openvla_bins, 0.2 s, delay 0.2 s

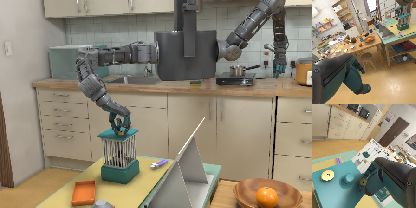R -142 111 1329, 4 97 24, 100 -4 2, 10, tips 16 29 124, 15 64 125, 6 44 70, -10 40 61. L 712 -168 1945, -14 96 24, 6 -23 97, 23, tips 15 -20 124, 15 -73 125, 7 -43 74, -10 -40 66. Base. Camera 644, -3 -97 -23

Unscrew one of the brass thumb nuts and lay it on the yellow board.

128 128 129 125 43 106 0 128 128 128 128 128 128 128 128 127 128 129 127 128 128 128 128 128 128 62 128 128 128 128 128 128 128 128 128 128 128 128 128 128 128
